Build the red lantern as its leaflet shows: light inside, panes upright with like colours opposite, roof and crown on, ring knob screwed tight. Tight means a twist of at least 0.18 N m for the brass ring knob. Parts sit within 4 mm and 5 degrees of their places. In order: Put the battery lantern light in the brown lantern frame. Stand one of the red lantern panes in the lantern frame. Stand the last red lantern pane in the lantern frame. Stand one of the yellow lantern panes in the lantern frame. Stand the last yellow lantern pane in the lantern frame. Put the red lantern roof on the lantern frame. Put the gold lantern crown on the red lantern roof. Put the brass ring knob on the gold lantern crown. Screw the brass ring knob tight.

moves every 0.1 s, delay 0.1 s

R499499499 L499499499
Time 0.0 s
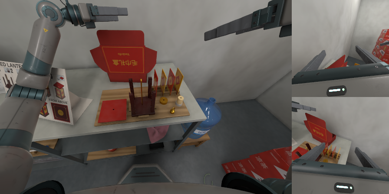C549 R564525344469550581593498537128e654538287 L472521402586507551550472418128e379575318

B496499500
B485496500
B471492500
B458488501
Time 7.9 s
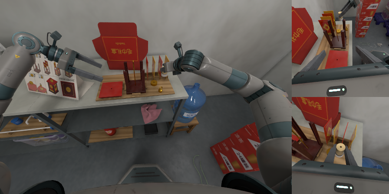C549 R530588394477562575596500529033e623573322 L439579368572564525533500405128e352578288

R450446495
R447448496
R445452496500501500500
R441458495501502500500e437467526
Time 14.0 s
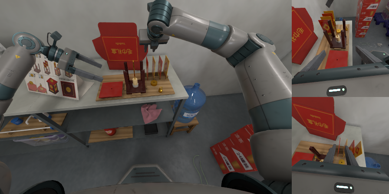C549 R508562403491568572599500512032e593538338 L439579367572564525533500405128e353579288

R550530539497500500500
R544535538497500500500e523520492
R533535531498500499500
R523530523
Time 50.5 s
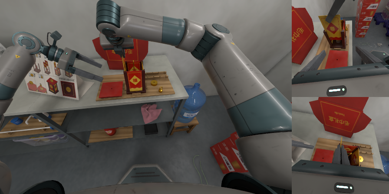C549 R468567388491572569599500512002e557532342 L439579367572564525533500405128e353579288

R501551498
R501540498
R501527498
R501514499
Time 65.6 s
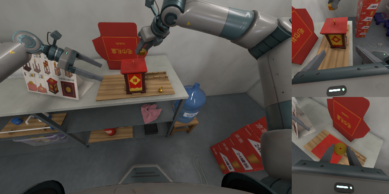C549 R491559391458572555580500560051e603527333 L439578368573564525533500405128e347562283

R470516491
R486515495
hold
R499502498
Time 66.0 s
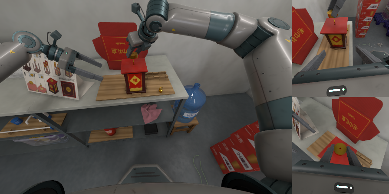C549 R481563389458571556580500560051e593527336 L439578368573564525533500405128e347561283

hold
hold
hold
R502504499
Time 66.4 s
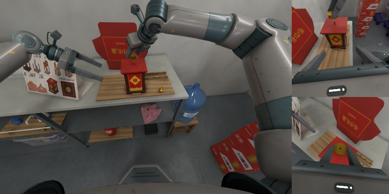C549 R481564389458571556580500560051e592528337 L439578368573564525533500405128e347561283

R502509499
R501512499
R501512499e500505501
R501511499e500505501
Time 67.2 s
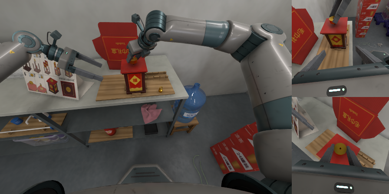C549 R481571389458571556580500560051e593531337 L439578368573564525533500405128e347561283

R501514499
R501509499
hold
hold
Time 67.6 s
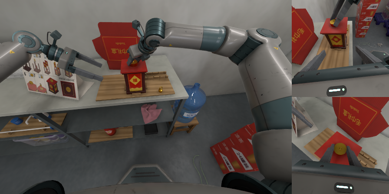C549 R481575389458571556580500560051e593534338 L439578368573564525533500405128e347561283

hold
R501500499500500500517
hold
hold
hold
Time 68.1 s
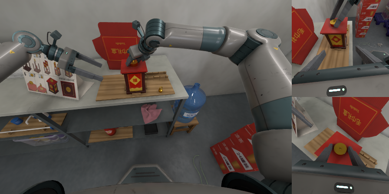C549 R481575389458571556580500560068e593534338 L439578368573564525533500405128e347561283

R504494496500499500500
R507486492500498500500
R518480487500493500500
R534479482499486499500
R550485480499481499500
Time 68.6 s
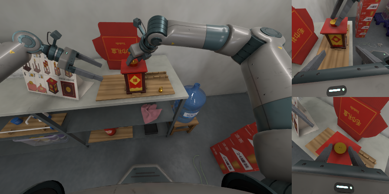C549 R482572387456571555578500562068e596533337 L439578368573564525533500405128e347561283

R561493480499480499500e567510469
R565504481499482500500e567515465
R565515482499483499500
R561527484499484499480
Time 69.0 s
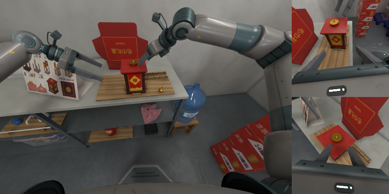C549 R499569381447572544564499577068e616535328 L439578368573564525532500405128e346562283

R556539487499484499500
R550548490499484499500
R545555493499483499500
R540559494499483499500
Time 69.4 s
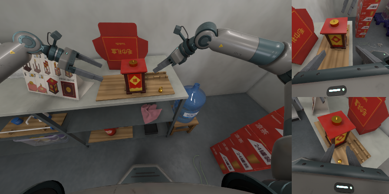C549 R518581377441573534549499587048e633545316 L439579368573564525533500405128e346562283

R536561495499483499500
R529557496499484499500e511531487
R520548497500486499500e505523493
R511534498500490499500
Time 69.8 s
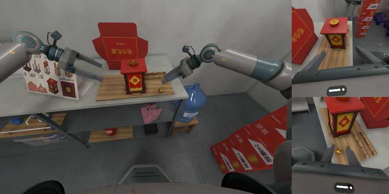C549 R530600375436574521531500595048e640557309 L439579368572564525533500405128e346562283

hold
R502507499500497500500
R501501499500499500500
hold
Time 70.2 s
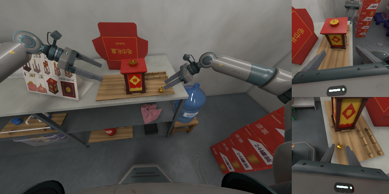C549 R533609375435575515523500597048e640561308 L439578368572564525533500405128e346562283

hold
R494507500
R489516501
R483526503
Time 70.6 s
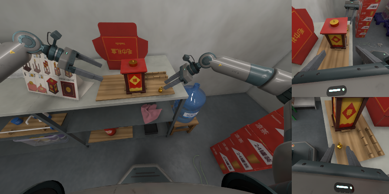C549 R532610375435574515522500597048e640561308 L439578368572564525533500405128e346562283

R480531504
R482528503
R486522502
R492512501
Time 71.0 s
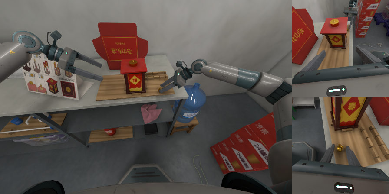C549 R526620376435575514522501598048e636566312 L439578368572564525533500405128e346562283

hold
hold
hold
hold
R501500499500500500460
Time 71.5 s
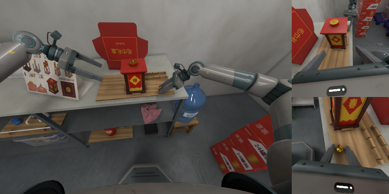C549 R525622377435575515522500597048e635567313 L439578368573564525533500405128e346562283

R501499499500500500460
R501499499500500500467
hold
R500493499
R500482499
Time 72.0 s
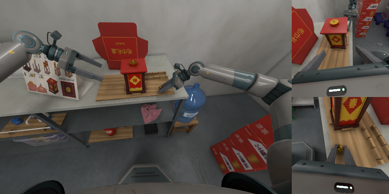C549 R525622377435575515522500597027e635567313 L439578368573564525533500405128e346562283

R499466499
R498450499e499475505
R493440501
R487436502
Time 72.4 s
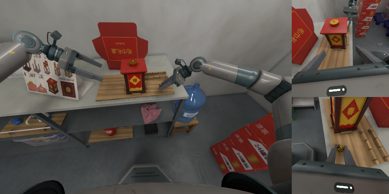C549 R525613377435574515522500597027e635563313 L439578368572564525533500405128e346562283

R480435503
R476436504
R472438505
R469440505
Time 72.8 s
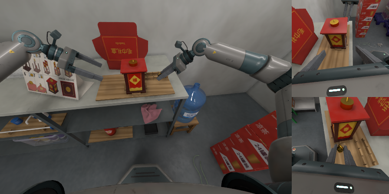C549 R519592378435575515522500597027e631553318 L439578368573564525533500405128e346561283

R463444507e467469523
R457448508e462468524
R451455510
R447462511
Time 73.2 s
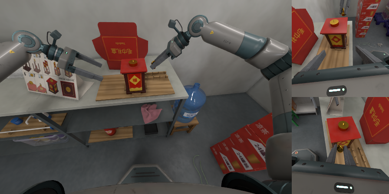C549 R508574381435575514522501597027e621543325 L439578368572564525533500405128e346561283

R443470512501501500500
R441477513501503500500
R448486512501505500500
R464496509501508501500
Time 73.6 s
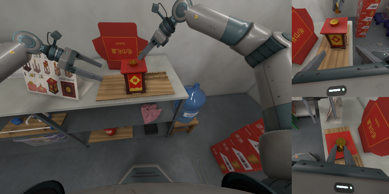C549 R490564385436575515523500597027e604535333 L439579368572564525533500405128e347562283

R481502505501508501500
hold
R499501500
hold
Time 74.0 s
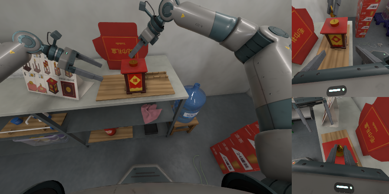C549 R480563387437575520530500595027e597532336 L439579368573564525533500405128e347561283

hold
hold
R501504499
R502508498
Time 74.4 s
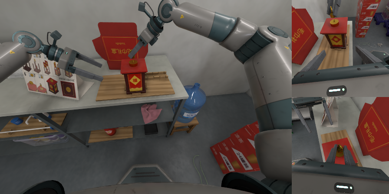C549 R480564388437575521531500595027e597532336 L439578368573564525533500405128e347562283

R502512499
R501511499500500501500
R501510499
R501509498
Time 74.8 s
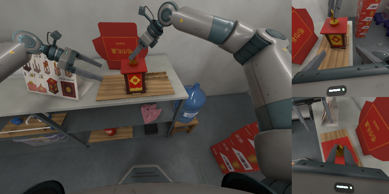C549 R480567388437575521531500595027e597534336 L439578368573564525533500405128e347562283

hold
R501506499
hold
hold
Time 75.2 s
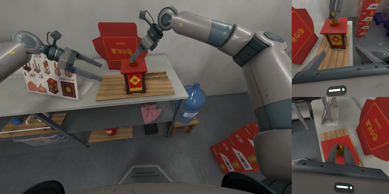C549 R480570387436574520531500595027e598536336 L439578368573564525533500405128e347562283

R500500499500500500517
hold
hold
R501498499
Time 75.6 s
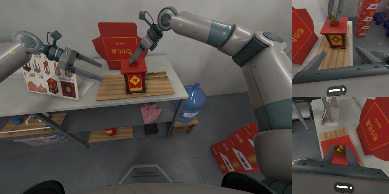C549 R480570388436574520531500595044e598536336 L439579368573564525533500405128e347562283

hold
R502498499499500496500
R503498499498500491500
R502498498495500484500
R502499497494500480500
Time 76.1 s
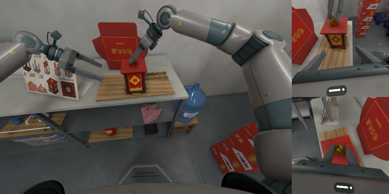C549 R480570388438576520531500595044e596535337 L439578368573564525533500405128e346562283

R503499497493500477500
R504499498493500476500
R504500498492500475500
R504500498492500475500
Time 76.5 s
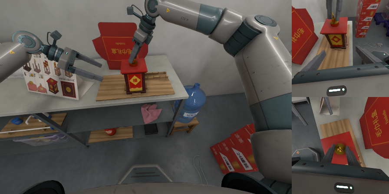C549 R480570387456589514531500595044e582525339 L439578368573564525533500405128e347561283

R504501498492500475500
R504502498493500476500
R503501498494500480500
R503501497496500484500
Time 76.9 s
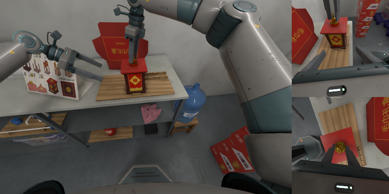C549 R482571387485599504531501595044e562518339 L439578368573564525533500405128e347561283

R502500498498500490500
hold
hold
hold
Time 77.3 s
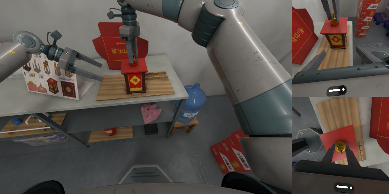C549 R482571387500600500530500595044e552517338 L440578368573564525533500405128e347561283

hold
hold
R501499498500500500460
R501499498500500500460
R502499498500500500468
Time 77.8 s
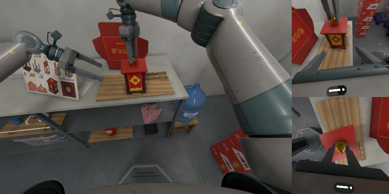C549 R482571387500600500530500595032e551516338 L440578368573564525533500405128e347561283

hold
R502499499500504500500
R502500499500523500500
R502500499500544500500e495495498
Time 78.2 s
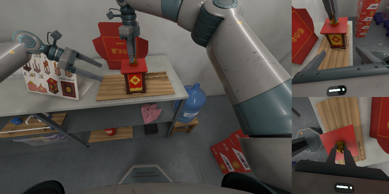C549 R482571387500600500533500594027e551516338 L440578368573564525533500405128e347561283

R502500499500560500500
R501500499500566500500 L501499499
R501500498500568500500
R501500498500568500500
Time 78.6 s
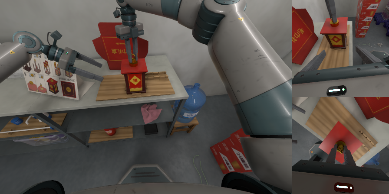C549 R482571387500600500577500564027e551514337 L440579368573564525533500405128e347562283

R501500498500568500500
R501500498500568500500
R501500498500568500500
R501500498500568500500
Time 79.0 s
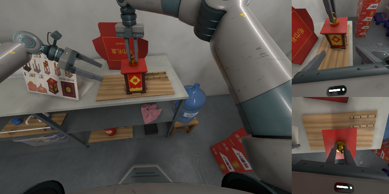C549 R482572387500600500600500492027e550512336 L439579368573564525533500405128e347562283

R500500498500568500500e493491495
R500500498500568500500
R500500498500568500500
R500501498500568500500
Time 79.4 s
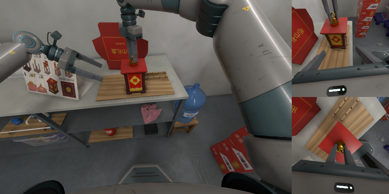C549 R482572387500600500558500419027e549508334 L439579368573564525533500405128e347562283

R500501499500568500500
R500501499500564500500
R500501499500547500500
hold
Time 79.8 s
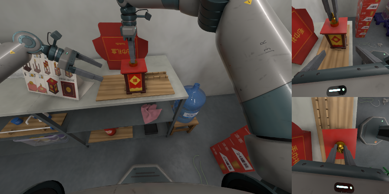C549 R482572387500600500495500400027e548505333 L439579368573564525533500405128e347562283

hold
hold
hold
hold
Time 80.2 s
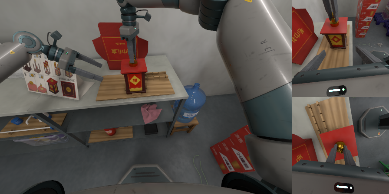C549 R482572387500600500472500404027e548503332 L439579368573564525533500405128e347562283

R500500499500500500513
hold
hold
R502498499
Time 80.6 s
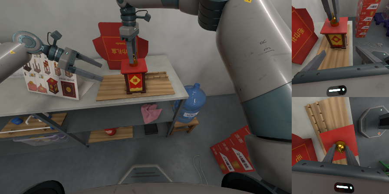C549 R482572387500600500472500404040e548504332 L439579368573564525533500405128e347562283

R502498499500488500500
R501499499500467500500
R501500499500448500500
R501499499500437500500
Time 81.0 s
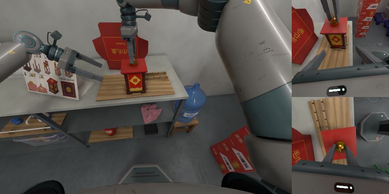C549 R482572387500600500492500400040e548504332 L440579368573564525533500405128e347562283

R502499499500434500500
R502499499500432500500
R501499499500432501500
R501499498500432501500
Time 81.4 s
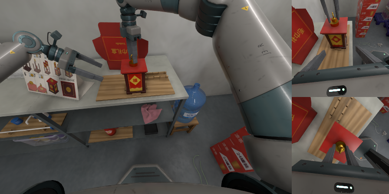C549 R482572387500600500562499421040e549508334 L439579368573564525533500405128e347562283

R501499498500432501500
R501499498500432500500
R501499499500432500500
R501499499500432500500
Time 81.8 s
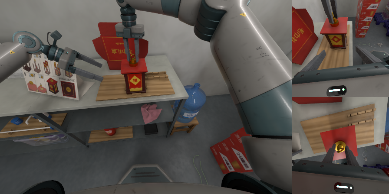C549 R482572387500600500599500487040e550511336 L439579368573564525533500405128e347562283

R501499499500431500500e498509502
R501499499500431500500
R502499499500432500500
R501499498500432501500
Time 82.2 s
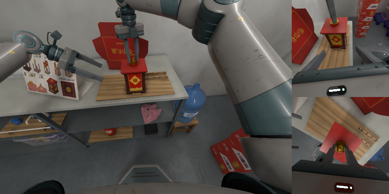C549 R482572387501600500580500560040e550514337 L439579368573564525533500405128e347561283

R501499499500432501500
R501499499500432501500
R502499499500432500500
R502499498500432500500
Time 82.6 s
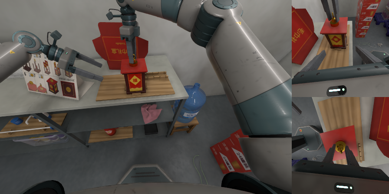C549 R482572387500600500515500599040e551517338 L439578368573564525533500405128e347561283

R501499498500431500500
R501499498500431500500
R501499499500432500500
R501499499500432500500
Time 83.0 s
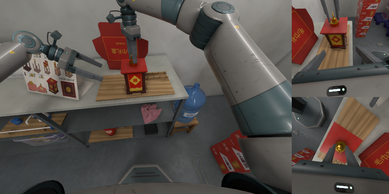C549 R482572387500600500441500581040e551519339 L439578368573564525533500405128e347561283

R501499499500432500500
R502499499500432500500
R501499498500443500500
R501499498500464500500
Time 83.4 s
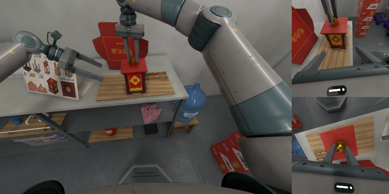C549 R482571387500600500404500527040e551521339 L439578368573564525533500405128e347561283

R501499499500483500500
hold
hold
hold
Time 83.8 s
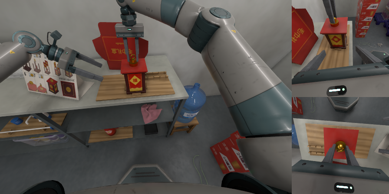C549 R482571387500600500400500495040e551522339 L439578368573564525533500405128e347561283

R501499498500500500460
hold
hold
R501499498
R501499498500512500500
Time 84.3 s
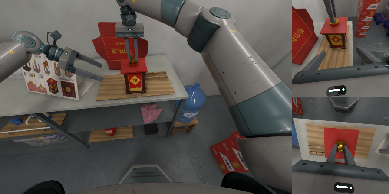C549 R482571387500600500400500495027e551522339 L439578368573564525533500405128e347561283

R501499498500533500500e497496498
R501499498500552500500
R501499498500564500500
R501499498500568500500
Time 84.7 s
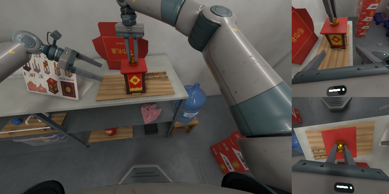C549 R482571387500600500403500523027e551521339 L439578368573564525533500405128e347561283

R501499498500569500500
R500499499500569500500
R500499499500570500500
R500499499500570500500
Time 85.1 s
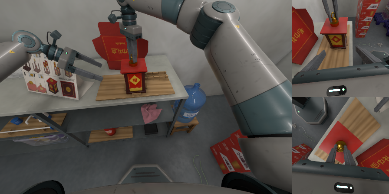C549 R482571387500600500446500584027e551519338 L439578368573564525533500405128e347561283

R501499499500570500500
R501500500500570499500
R501500500500570500500
R501500500500570499500e494491496
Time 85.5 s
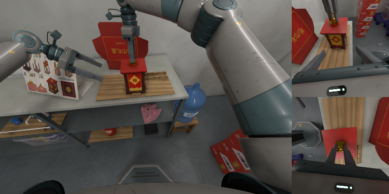C549 R482571387500600500522500597027e551517338 L439578368573564525533500405128e347561283

R501500499500569499500
R501500500500569500500
R501500500500569500500
R501500500500570500500
